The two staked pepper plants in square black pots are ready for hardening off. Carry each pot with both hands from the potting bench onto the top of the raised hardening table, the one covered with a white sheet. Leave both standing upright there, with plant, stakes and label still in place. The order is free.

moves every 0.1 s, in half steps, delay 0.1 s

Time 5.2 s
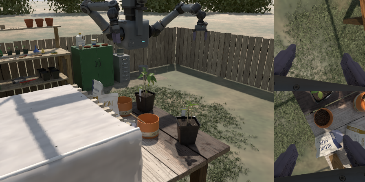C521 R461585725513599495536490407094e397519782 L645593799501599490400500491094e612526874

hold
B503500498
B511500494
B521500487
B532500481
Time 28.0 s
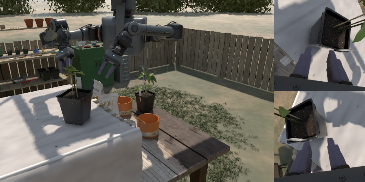C521 R403596564514578438411537527034e350566658 L455597549450575458414457526034e555550609

R509498552e475456536 L519494548e534490511
R502498528e486476520 L508500526
hold
hold
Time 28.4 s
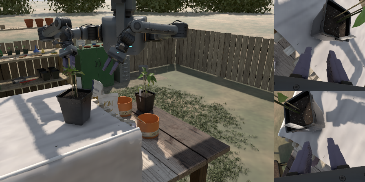C521 R405596573514578439411537527034e345559665 L459596557450575458414457526034e563548612

hold
R502500500
B497501498
B492504495
B486507492
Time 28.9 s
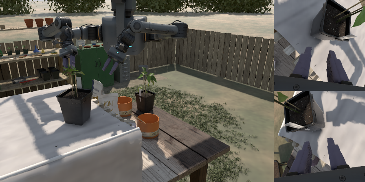C521 R405596575514578439411537527034e345559667 L459596559449575458414457527034e563548612

B480510489
B474513486
B468516482
B463519479
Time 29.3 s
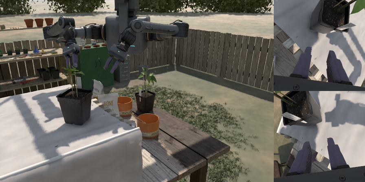C521 R406596586512578439412537530034e349559677 L459596567448576460415457530034e565548616

B459521477
B455523474
B451525472
B447528470
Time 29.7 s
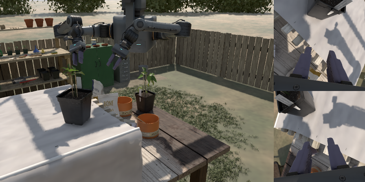C521 R411596611507578438415537538034e363559710 L462596588445576465418457537034e572548629

B444529468
B442531467
B440532466
B438533465
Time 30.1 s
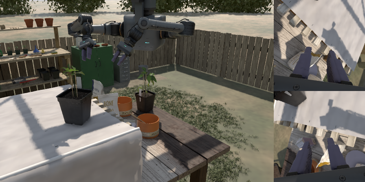C521 R418596637501578437419537545034e376559735 L467596609442576470421457544034e579548639

B437533463
B437533463
B437533464
B437533464
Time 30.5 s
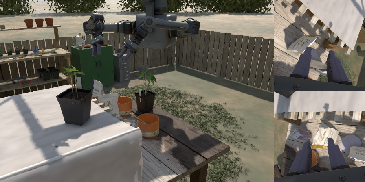C521 R432596671493578438425538555034e406559778 L477596638438576477427457554034e594548655

B438533464
B439532465
B441530467
B444529469
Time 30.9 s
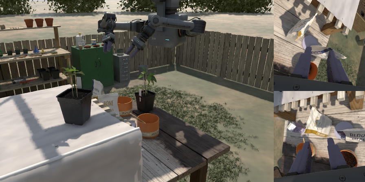C521 R448596700487578439431538562034e433559809 L489596662436576484434457561034e606548666

B448527470
B452526472
B456523474
B459521477
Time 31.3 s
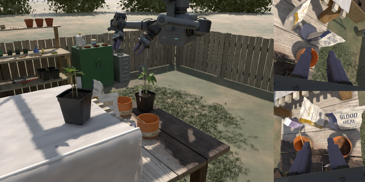C521 R462596721482578440437538568034e457559831 L500596680435576490439457567034e617548674

B464518480
B469515483
B475513485
B480510488
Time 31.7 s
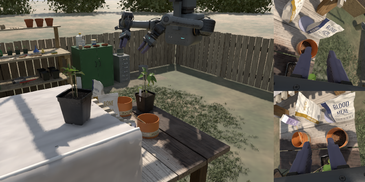C521 R472596735478578441441538571034e473559844 L508596691435576493443457570034e625548678

B486507492
B492504496
hold
hold
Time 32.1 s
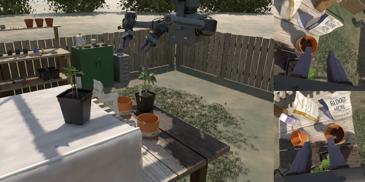C521 R476596738477578442442538572034e478559848 L511596694435576494444457571034e627548680

hold
hold
R508516508e500498512 L514516504
R518536516500498498500e500500528 L532536508502498500500
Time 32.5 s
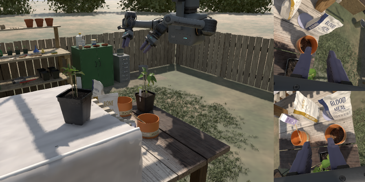C521 R475596738477578441442538572034e478559848 L511596694435575494444457571034e627548680

R528558528500496498500e501514536 L552560513
R535570533500496498500e501528540 L562572515502498500500
R539578535500496496500 L566580517504498500500
R539580533500496496500 L566582517504498500500
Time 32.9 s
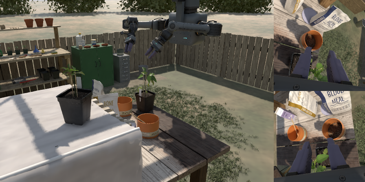C521 R483611745481578441441539571034e479564857 L524612698435576495443455569034e639557676

R538582531500496498500 L564584517504498500500
R538582531500496498500 L562584517
R536584527500496496500 L558586517504498500500
R534588523498496496500 L554588515e548538503
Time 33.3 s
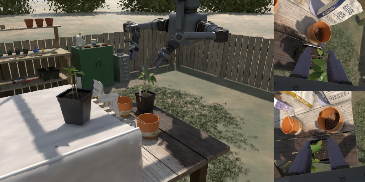C521 R490627751483579440440540569034e480570863 L536628701435576496442454567034e649565675

R534592517498494496500 L548594515504498500500
R534596513500494496500 L540596515504496500500
R530598504500494496500 L528600514504496500500
R526600496 L514600512504498502500
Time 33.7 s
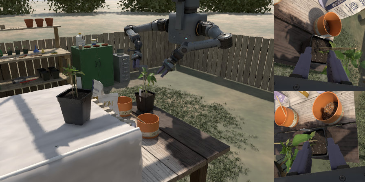C521 R499651754489579439438542566034e483582868 L546652705435576496440452564034e658577677

R520600482498496498500 L496600510504498502500e486548508
R514596472498494496500 L482594510504498500500
R506576470 L474574504
R504552474 L476552504
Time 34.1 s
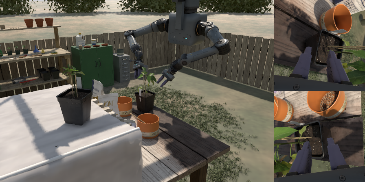C521 R502669750492579439437544564034e484591864 L544670707435576498439450562034e655585678

R502526486 L486526500
hold
hold
hold
R500500498
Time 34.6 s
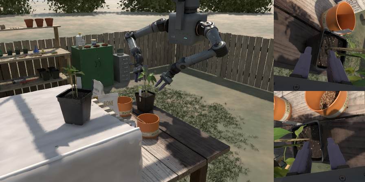C521 R502674748492578438437544564034e485595860 L542675707435576498439450562034e651590679

hold
R504504496 L494506504
R510512494500502500500 L486518510500502500500
R516528488500504500500 L474536516500504500500
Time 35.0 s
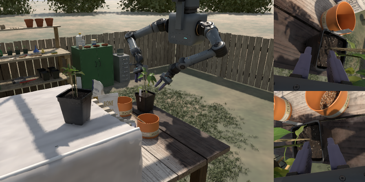C521 R503675747492578438437544564034e485596859 L540677708435576498440450562034e649591680

R520544478500506500500 L464552519500504500500
R516556470500506500500 L458560519500504500500
R509566466502506500500e515536450 L458560515500506500500
R504560468 L466552511
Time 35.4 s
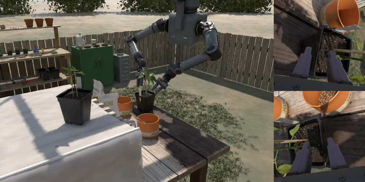C521 R506687741490579439440544567034e488604850 L532689712435576501442450565034e638599684

R502544474500502502500 L476536504
R500530486 L486522502
R498518490 L492512500
R498508494 L494506498
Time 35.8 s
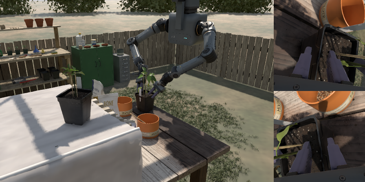C521 R506694737488579440441543568034e490607846 L528695712435576501443450565034e634602686

hold
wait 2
R500500500500500500466 L502500500500500500466
hold
L500500500
